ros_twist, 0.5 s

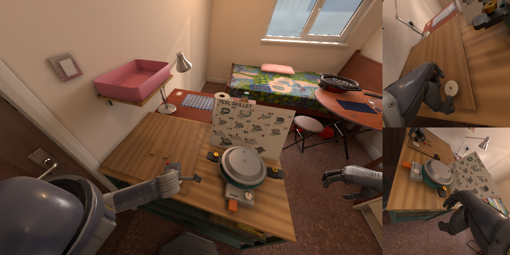R 432 -425 193, 0 0 -100, 53 85 1, 39, tips 15 20 124, 24 74 126, 6 74 125, -10 40 66, -21 38 60. L 365 174 44, 0 0 -100, -94 -35 0, 33, tips 15 -13 109, 15 -80 110, 6 -43 74, -10 -41 66, -21 -39 59. Base. Camera 111 24 673, 69 21 -69, 30 -96 0

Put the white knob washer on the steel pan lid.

right_twist: {linear: {x: 0.000, y: -0.001, z: 0.000}, angular: {x: 0.00, y: 0.00, z: 0.00}}
right_gripper: {position: 0.039}
right_thumb: {thumb_x: 0.000, thumb_y: 0.000, thumb_z: 0.000}
right_index: {index_x: 0.000, index_y: 0.000, index_z: 0.000}
right_middle: {middle_x: 0.000, middle_y: 0.000, middle_z: 0.000}
right_ring: {ring_x: 0.000, ring_y: 0.000, ring_z: 0.000}
right_little: {little_x: 0.000, little_y: 0.000, little_z: 0.000}
left_twist: {linear: {x: -0.001, y: 0.002, z: -0.012}, angular: {x: 0.00, y: -0.01, z: 0.01}}
left_gripper: {position: 0.033}
left_thumb: {thumb_x: 0.000, thumb_y: 0.000, thumb_z: 0.000}
left_index: {index_x: 0.000, index_y: 0.000, index_z: 0.000}
left_middle: {middle_x: 0.000, middle_y: 0.000, middle_z: 0.000}
left_ring: {ring_x: 0.000, ring_y: 0.000, ring_z: 0.000}
left_little: {little_x: 0.000, little_y: 0.000, little_z: 0.000}
cmd_vel: {linear: {x: 0.000, y: 0.000}, angular: {z: 0.000}}
